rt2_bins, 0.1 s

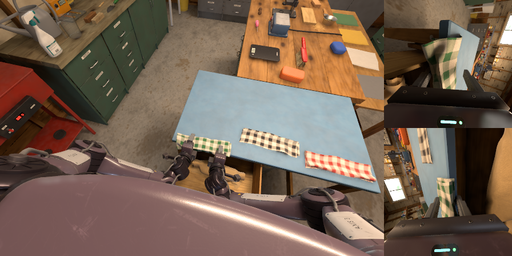R 449 -33 886, 87 0 -50, -50 0 -87, 41. L 464 117 878, 87 -1 -49, 49 0 87, 78. Base. Camera 120 19 1618, 50 14 -86, 27 -96 0

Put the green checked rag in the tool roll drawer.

0 128 128 128 128 128 128 176 125 128 130 128 128 128 133 128 128 128
